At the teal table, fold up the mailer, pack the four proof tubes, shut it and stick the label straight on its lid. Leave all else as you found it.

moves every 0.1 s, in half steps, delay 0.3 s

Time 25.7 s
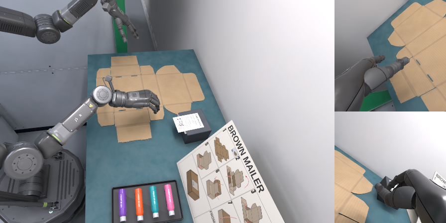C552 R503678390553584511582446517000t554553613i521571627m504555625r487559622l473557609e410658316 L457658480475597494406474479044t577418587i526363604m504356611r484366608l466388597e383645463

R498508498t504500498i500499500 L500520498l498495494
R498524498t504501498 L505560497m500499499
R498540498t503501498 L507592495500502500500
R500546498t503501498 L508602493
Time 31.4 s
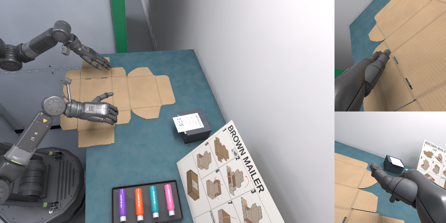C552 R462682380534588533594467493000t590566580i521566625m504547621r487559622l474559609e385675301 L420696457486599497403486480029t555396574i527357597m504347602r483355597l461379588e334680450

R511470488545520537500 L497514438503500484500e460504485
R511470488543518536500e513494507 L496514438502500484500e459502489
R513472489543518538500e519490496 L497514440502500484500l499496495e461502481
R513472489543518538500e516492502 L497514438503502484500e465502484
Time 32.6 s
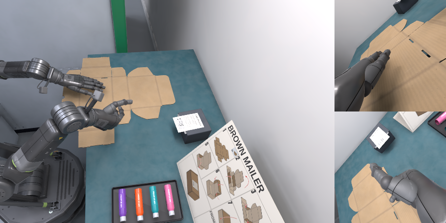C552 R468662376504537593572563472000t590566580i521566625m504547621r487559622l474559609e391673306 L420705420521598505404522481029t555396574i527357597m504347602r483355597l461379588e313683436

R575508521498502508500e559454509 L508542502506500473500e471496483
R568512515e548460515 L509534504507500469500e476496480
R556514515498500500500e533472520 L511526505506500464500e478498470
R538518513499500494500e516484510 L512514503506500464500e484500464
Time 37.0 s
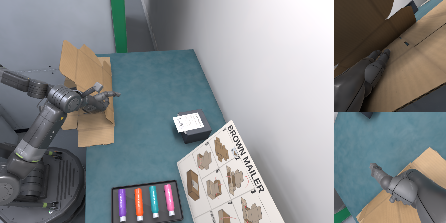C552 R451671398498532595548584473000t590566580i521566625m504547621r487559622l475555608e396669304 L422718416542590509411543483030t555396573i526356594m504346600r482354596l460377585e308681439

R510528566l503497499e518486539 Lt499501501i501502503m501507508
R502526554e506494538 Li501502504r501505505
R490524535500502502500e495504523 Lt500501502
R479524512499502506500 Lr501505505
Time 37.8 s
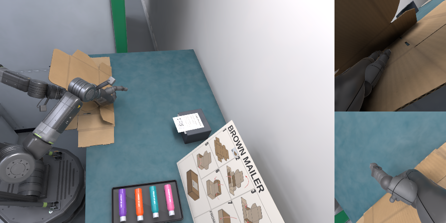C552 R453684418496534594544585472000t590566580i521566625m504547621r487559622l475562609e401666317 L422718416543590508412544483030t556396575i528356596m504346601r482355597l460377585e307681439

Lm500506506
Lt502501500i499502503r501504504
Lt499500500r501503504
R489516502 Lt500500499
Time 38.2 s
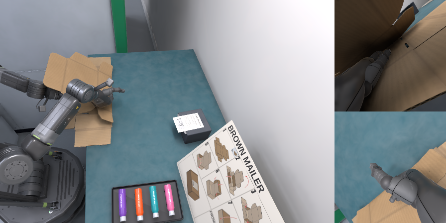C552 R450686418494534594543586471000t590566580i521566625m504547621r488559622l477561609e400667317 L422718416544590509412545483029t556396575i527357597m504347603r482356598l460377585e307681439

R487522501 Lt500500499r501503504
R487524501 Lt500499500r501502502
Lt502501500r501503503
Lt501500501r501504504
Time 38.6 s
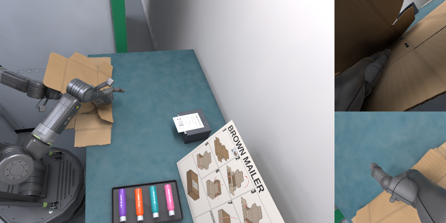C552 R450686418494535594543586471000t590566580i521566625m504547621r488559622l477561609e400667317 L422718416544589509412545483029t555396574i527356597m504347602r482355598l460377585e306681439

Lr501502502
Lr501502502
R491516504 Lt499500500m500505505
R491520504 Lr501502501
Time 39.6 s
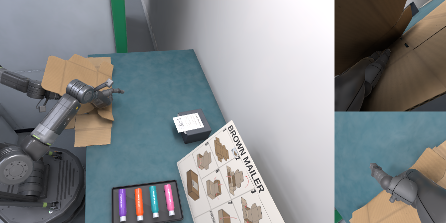C552 R450687417494535593543585470000t590566580i521566625m504547621r488559622l479558609e400667317 L422718416544590509412545483029t555396574i527357597m504347602r482355598l460377585e307681438

Lt500500501i499503503
Lt500500501m501505505
hold
Lt502501500i500503504m501506506r500501502
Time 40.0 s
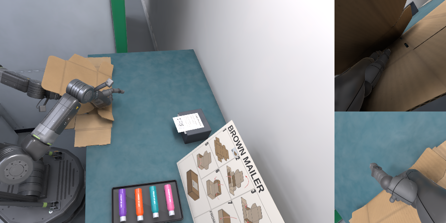C552 R450687417493536593543585470000t590566580i521566625m504547621r487559622l479558609e400667317 L422718416543590508412544483030t555396574i527356596m504346601r483356595l460377585e307681439

Lt501501500r500501503
Rr500500499
Lt501501501m501506507r500502503
Lt500500501r500504505
Rr500501500 Lr500503503
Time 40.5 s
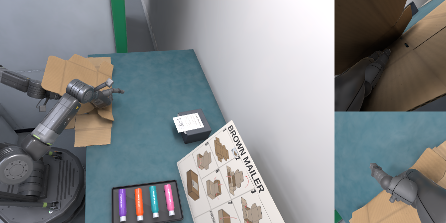C552 R450687417493536593543585470000t590566580i521566625m504547621r487559622l479558609e400667317 L422718416543590508412544483030t555396574i527356596m504346601r483355596l460377585e307681439

Rr500502500 Lt500501501i500503504m501507507r500503504
Rr500502501 Lt501501500
Rr500502501
Rr500502502 Lt500500501r500502503
Rr499501501 Lt503501500
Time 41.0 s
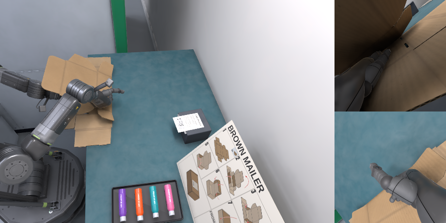C552 R450687417493536593543585470000t590566580i521566625m504547621r488559621l479558609e400667317 L422718416543590509412544483030t555396575i527356596m504346602r483355597l460377585e307681439

Rr499499500 Lt500500501m500506507
Rr499497499 Lr500502502
Rr499496498 Lr500501502
Rr500496497 Lt501501500
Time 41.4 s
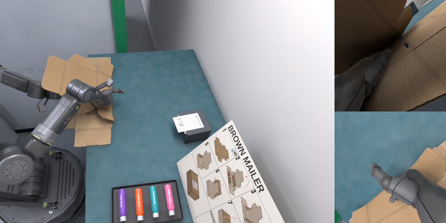C552 R450687417493536593543585470000t590566580i521566625m504547621r488561623l480558609e400667317 L422718416543590509412544483030t556396574i527356597m505347602r483355598l460377585e307681439

hold
R489522504r500498498 Lt501500500r500503503
Rr500500499 Lt499500500r500504504
Rr500502501 Lt499500500r500503503
Rr500504502 Li500503503r500502502
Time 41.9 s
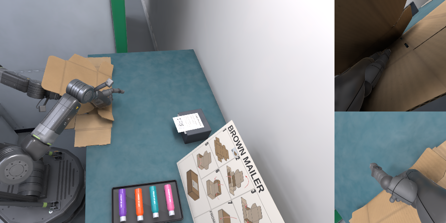C552 R450687417493536593543585470000t590566580i521566625m504547621r487557620l479557608e400667317 L422718416543590509412544483030t555396574i527356597m504346602r482355597l460377585e307681439

Rr499505503 Lt501500500
Lt503501500
Lt502501500
Rr499500500 Lt499500501
Rr499498498
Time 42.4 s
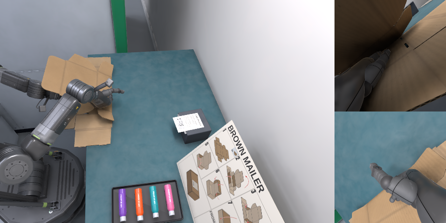C552 R450687417493536593543585470000t590566580i521566625m504547621r488560623l479558609e400667317 L422718416543590509412544483030t555396574i527356596m504346602r482355597l460377585e307681439

Rr500496497 Li500504504m501507506
Rr500496497
Rr500497498
Lt499500500m501508508
Rr499500500 Li500504505m501508508r500503503
Rr499501502
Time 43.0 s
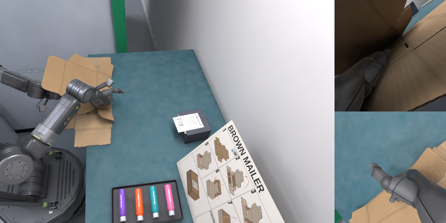C552 R450687417493536593543585470000t590566580i521566625m504547621r488557620l479557608e400667317 L422718416543590509412544483029t555396574i527357596m504347601r482355597l460377585e307681439

Rr499503503 Lt498500500
hold
Rr500502501 Lt498499501
hold
Rr500499498 Lt497499500
Lt499500500m501507508
Rr500500498 Lt499500500
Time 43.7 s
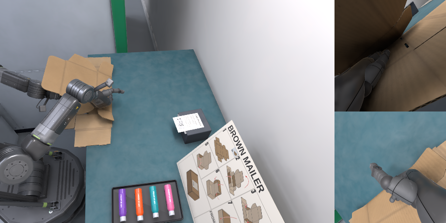C552 R450687417493536593543585470000t590566580i521566625m504547621r487560623l479558609e400667317 L422718416543590509412544483029t553395575i527357597m504347602r482355597l460377585e307681439

Rr500500498 Lt501501500m501508509
Rr500501499 Lt502501500m501507508
Li500504504
Rr499502501 Lt501500500
Rr498502502 Lm501507507
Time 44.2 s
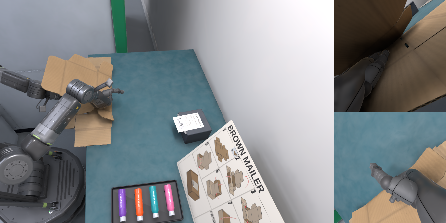C552 R450687417493536593543585470000t590566580i521566625m504547621r488558620l479558608e400667317 L422718416543590509412544483028t551395575i527357597m504347602r482355597l460377585e307681439

Rr498501502 Lt499499500r500502503
Rr498500502 Lt499500500
Rr499499501 Lt498500500
Rr499498500 Lt500500499
Rr500497498
Rr501498498 Lt501500500
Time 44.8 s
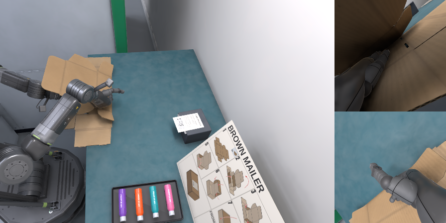C552 R450687417494536593543585470000t590566580i521566625m504547621r487560623l479558609e400667317 L422718416543590509412544483028t552395574i527357597m504347602r482355598l460377585e307681439

Rr501500498 Lt500500501m501506507
Rr502502498 Lr500502502
hold
Rr501502500 Lt499500500
Rr499501501 Lm501505506
Rr498500502
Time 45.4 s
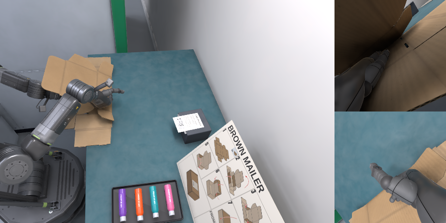C552 R450687417493536593543585470000t590566580i521566625m504547621r488558621l479558608e400667317 L422718416543590509412544483028t552395574i527357597m504346602r482355598l460377585e307681439

Rr498498501 Lt501500500
Rr498497501 Lt501500500m501507507
Rr498496500 Lm501506506
Lt499500500i500504505
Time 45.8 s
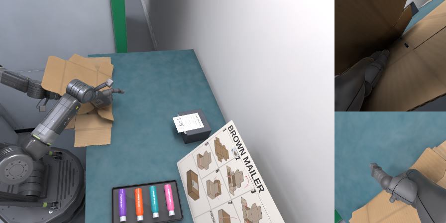C552 R450687417493536593543585470000t590566580i521566625m504547621r488560621l480558609e400667317 L422718416543590509412544483028t551395574i527356596m504346602r482355597l460377585e307681439

Rr499497499
Rr500498498 Lm501507506
Rr501500498 Lt501500500
Rr502503498 Lm501507507
Rr502505499 Lm501506507r500503503
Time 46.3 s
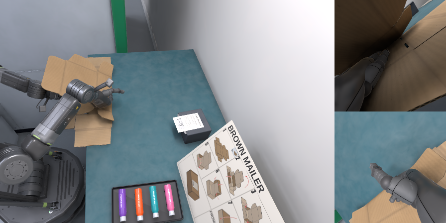C552 R450687417494536593543585470000t590566580i521566625m504547621r486558622l478557609e400667317 L422718416543590509412544483028t551395574i527356597m504346602r482355597l460377585e307681439

Rr502505500 Lt499500500
Rr501504502 Lt500501500m501507508
Rr499501502 Li500504504
Rr498496501
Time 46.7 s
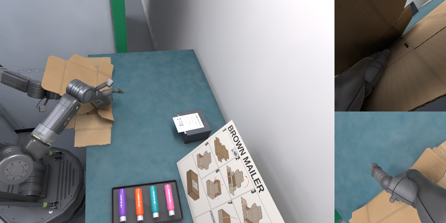C552 R450687417493536593543585470000t590566580i521566625m504547621r488558620l479557608e400667317 L422718416543590509412544483028t552395574i527356597m504347601r482355597l460377585e307681439

Rr498493501 Lt501500500
Rr498493500 Lt501500500i500504505
Rr499493499 Lt502500500
Rr500496498 Lt499500500
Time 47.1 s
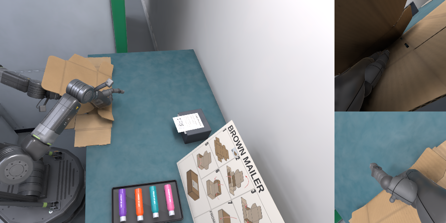C552 R450687417493536593543585470000t590566580i521566625m504547621r488561622l480558609e400667317 L422718416543590509412544483029t551395574i527357597m505346602r482355597l460377585e307681439

Rr500499498 Li500503504
Rr501504499 Li500503503
Rr502507499
Rr502507499 Lt501500500i500504505
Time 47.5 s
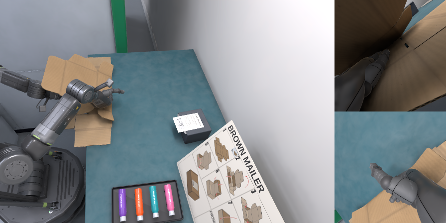C552 R450687417493536593543585470000t590566580i521566625m504547621r487556623l479556608e400667317 L422718416543590509412544483029t553395574i527356597m505346602r482355597l460377585e307681439

Rr502506499 Lt502501500i500503503
Rr500503501 Lt503500500
Rr498499502 Lt500499500i500503502m500507507
Rr498493501
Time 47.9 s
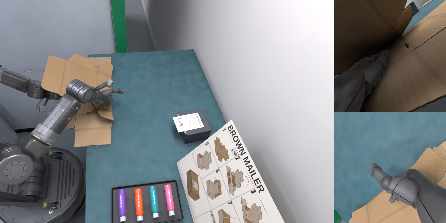C552 R450687417493536593543585470000t590566580i521566625m504547621r488560621l479558609e400667317 L422718416543590509412544483028t551395574i527357597m505347602r482355597l460377585e307681439

Rr498493501 Lt501501500i500504504
Rr498492500 Lt501501500i499505505
Rr499493499 Lt502501500i500504504
Rr500494497 Li499505505
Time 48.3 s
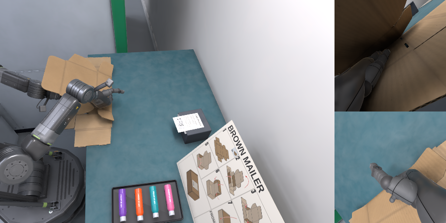C552 R450687417493536593543585470000t590566580i521566625m504547621r488561622l479558609e400667317 L422718416543590509412544483028t553395574i527356596m504346602r482355597l460377585e307681439

Rr501499498 Lt502501501
Rr501505499 Lt501500501
Rr502507499 Li500505505
Rr502507499 Lt501500500i500505506r500502503
Rr502507500 Lt502501500m501507507
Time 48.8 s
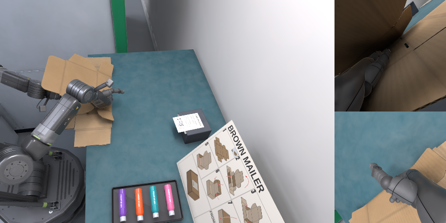C552 R450687417493536593543585470000t590566580i521566625m504547621r487555622l478556608e400667317 L422718416543590509412544483029t555396574i526357596m504347602r482355597l460377585e307681439

Rr500504501
Rr498500502 Lt502501500i500504505r500502502
Rr498493501 Lt500500501r500503503
Rr498493501 Lr500502502
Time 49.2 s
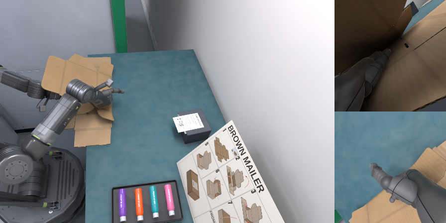C552 R450687417493536593542585470000t590566580i521566625m504547621r489562620l479558609e400667317 L422718416543590509412544483029t556396574i527357597m504347602r482355598l460377585e307681439

Rr498492500
Rr499493499 Lt499500500i500504504
Rr500494497 Lm501507508
Rr500498498
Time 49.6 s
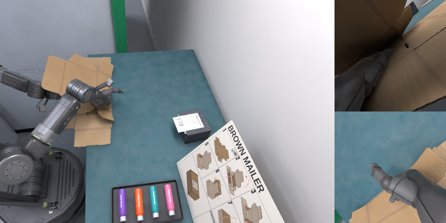C552 R450687417494536593543585470000t590566580i521566625m504547621r487559622l479558609e400667317 L422718416543590509412544483030t557397575i527356597m504347602r482355598l460377585e307681439

Rr501503499
Rr502507499 Lt499499500
Rr502507499 Lm500507507
Rr502507499
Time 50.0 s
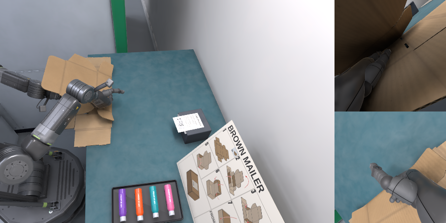C552 R450687417493536593543585470000t590566580i521566625m504547621r487555622l478556608e400667317 L422718416543590509412544483030t556396574i527357597m504347602r482355597l460377585e307681439

Rr501505501 Lr501502502
Rr499501502 Lt501500500
Rr498493501 Lm501507507
Rr498493501 Lt501501500
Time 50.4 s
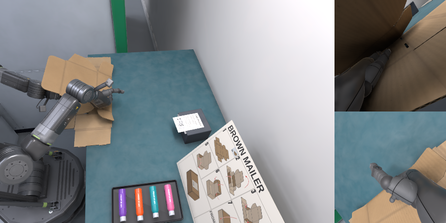C552 R450687417493536593543585470000t590566580i521566625m504547621r489561620l479558609e400667317 L422718416543590509412544483029t555396574i527357597m504347602r482355597l460377585e307681439

Rr498493501 Li500504505
Rr499493499 Lt500500501
Rr499494498 Lt499500501
Rr500499498 Li500504504r500502503
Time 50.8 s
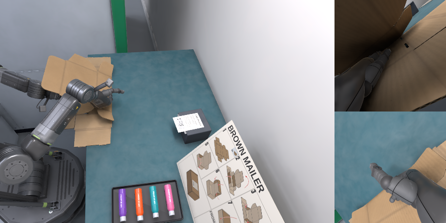C552 R450687417493536593542585470000t590566580i521566625m504547621r488559622l479558609e400667317 L422718416543590509412544483029t556396574i527356597m504347602r483355597l460377585e307681439

Rr501503499 Li500503503
Rr502507499 Li500504504m500507508
Rr502507499 Lr500503503
Rr502507499
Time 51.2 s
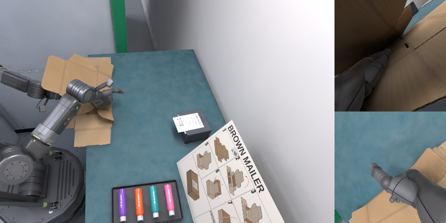C552 R450687417493536593543585470000t590566580i521566625m504547621r487556622l478556608e400667317 L422718416543590509412544483030t556396574i527356597m504347602r482355597l460377585e307681439

Rr501504500
Rr499500502 Li500504505m501507507r500502502
Rr498493501
Rr498493501
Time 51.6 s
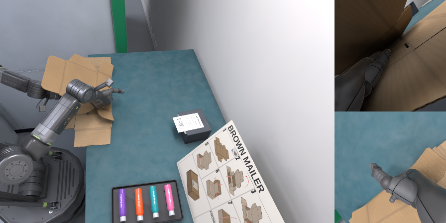C552 R450687417493536593542585470000t590566580i521566625m504547621r489563620l479558609e400667317 L422718416543590509412544483030t555396575i527357597m504346602r482355598l460377585e307681439

Rr498493500 Li500503503
Rr499493499
Rr499494498
Rr500497497 Li500505504
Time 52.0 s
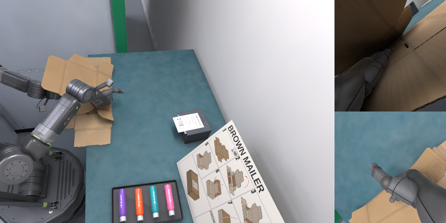C552 R450687417493536593542585470000t590566580i521566625m504547621r487558622l479558609e400667317 L422718416543590509412544483030t555396575i527356597m504347602r482355597l460377585e307681439

Rr501502498
Rr502506499
Rr502507500 Li501503504
Rr502509501
Rr501507502
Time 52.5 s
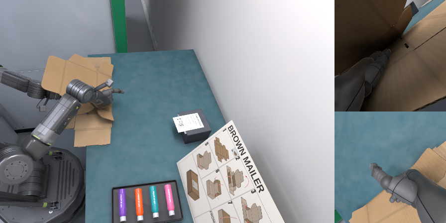C552 R450687417493536593543585470000t590566580i521566625m504547621r487556621l478556608e400667317 L422718416543590509412544483029t555396575i527357596m504347602r482355597l460377585e307681439

Rr499503503 Li500505505
Rr497495501 Lr501503503
Rr497493501 Lt500499500
Rr498491499 Li500505506
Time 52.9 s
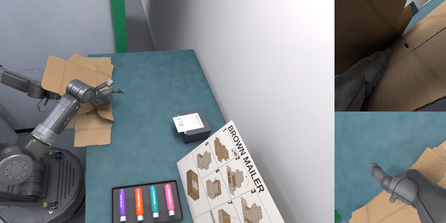C552 R450687417493536593542585470000t590566580i521566625m504547621r489565622l479558609e400667317 L422718416543590509412544483030t555396575i527356596m504347602r482355597l460377585e307681439

Rr499490497
Rr500492496 Lt501500500
Rr501496497 Li500505505
Rr502502498 Lr500503503
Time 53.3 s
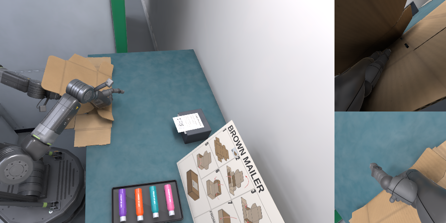C552 R450687417494536593542585470000t590566580i521566625m504547621r487558623l479557608e400667317 L422718416543590509412544483029t556396574i527357597m504347602r483355597l460377585e307681439

Rr502506499 Lm500507507
Rr502508500 Lt499500500r500503504
Rr502509502
Rr500508503
Rr498501502 Lr500503503
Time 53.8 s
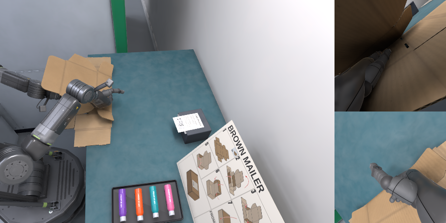C552 R450687417493536593542585470000t590566580i521566625m504547621r488557620l479557608e400667317 L422718416543590509412544483029t556396574i527357597m504347602r482356597l460377585e307681439

Rr497494501 Lt499500500
Rr497493501 Lr500502503
Rr498492500 Lt501500501m500506507
Rr499491497 Lt502501501
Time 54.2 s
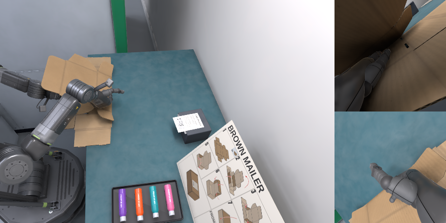C552 R450687417493536593542585470000t590566580i521566625m504547621r489565623l479558609e400667317 L422718416543590509412544483029t555396574i527357597m504347602r482355598l460377585e307681439

Rr500492496 Lt501500501r501505505
Rr501498497 Li500504506r500503502
Rr502503498 Lr501505505
R493516503r502506499 Lt501500500r500502502
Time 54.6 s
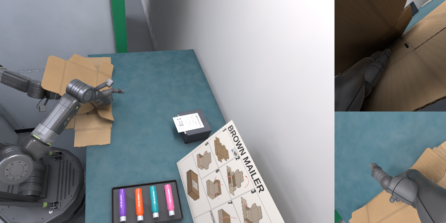C552 R450687417494536593543585470000t590566580i521566625m504547621r486558623l479557609e400667317 L422718416543590509412544483029t555396574i527357597m504347602r482355598l460377585e307681439

R512500501507504495500r502508500 Lt501500500i500506506m501506506r500502502
R530480494508504490500r502508502 Li500507507
R536464475509506488500r500502502 Lt501500500i500506506
R529452453507504487500r499497501 Li499503504r500502502
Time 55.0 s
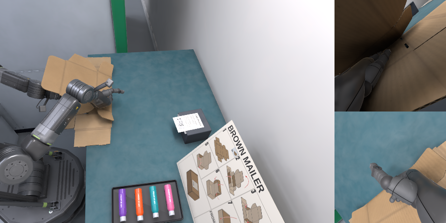C552 R450687417493536593542585470000t590566580i521566625m504547621r488558620l479557609e400667317 L422718416543590509412544483030t556396575i527356597m504347602r482355598l460377585e307681439

R510448428504502491500r498495500l503499499 Lm500506506
R496444415504500491500r499496500e497496421 L498516502498498510500i499504505
R489430420505500487500e495492421 Lt499500500i499507507r500503503
R493422439505500479500r500499500e497488438 Li499508508m500506507
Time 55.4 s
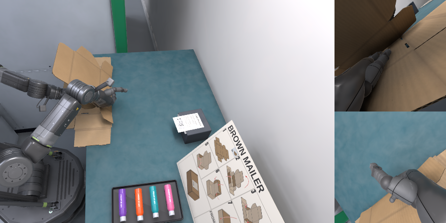C552 R455681413497533594548583472000t590566580i521566625m504547621r489563622l474561609e401666313 L422718416543590509412544483030t557397574i527356597m505347602r483355597l460377585e307681439

R519424471507500467500 Lt499500500i499507507r500503504
R550442497509500461500 Lt499500501i499504504m500506507r500503504
R583462514508500463500 Li500503503
R598482512506500473500 Lm500506506r500503503
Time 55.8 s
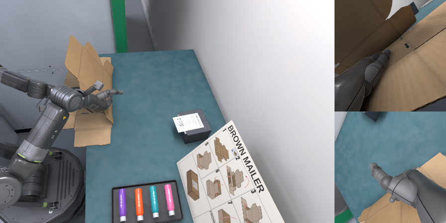C552 R453669399500531595554580474000t590566580i521566625m504547621r488559622l474560609e400665298 L422718416543590508412544483029t556396574i527357597m505347602r483355597l460377585e307681439

R588496481504500482500 Lm500505506
R566502443502500490500e507482459 Li499504504m500506506
R538504412e495482431
R511500404500502502500e483486422 Lt500500499m499507507
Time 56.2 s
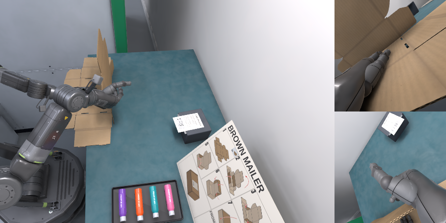C552 R467658398507525597573564478000t590566580i521566625m504547621r488559622l474560609e403663299 L422718416543590508412544483030t555396575i527356597m505346602r483355597l460377585e307681439

R467498417498500510500e470492424 Lm500506506
R440498439497500516500e468494433 Lt501500500i500504504r500503503
R454498469497500512500 Lt499500500
Lt499500501i500504505
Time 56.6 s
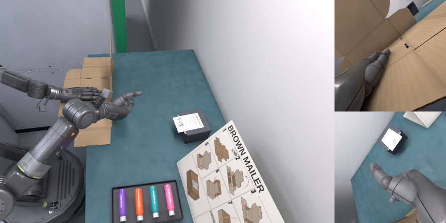C552 R476659383509524597576561478000t590566580i521566625m504547621r488559622l474560609e403659288 L422718416543590508412544483029t555396574i526356596m504346602r482355597l460377585e307681439

R499502504 Lt500500501i500505505r500503504
Lt500500501m500507507r500504505
R502500502 Lt501500500i500505505r500503504
Lt502501500i500505506r500503504
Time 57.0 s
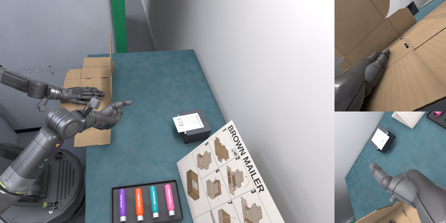C552 R467658374507526596571566477000t590566580i521566625m504547621r488559622l474560609e398658279 L422718416543590508412544483029t554396574i527356596m504346601r482355597l460377585e307681439

R500500500497496497500 L497514503t502501500i500506506m500507507
R494506501487484485500 L497508503497500512500i500505506m500507508r500502503
R486510499476472470500 L497504503497500514500t501500500m500507508r500503503
R480512498469466462500 L496498501499500514500t499500500
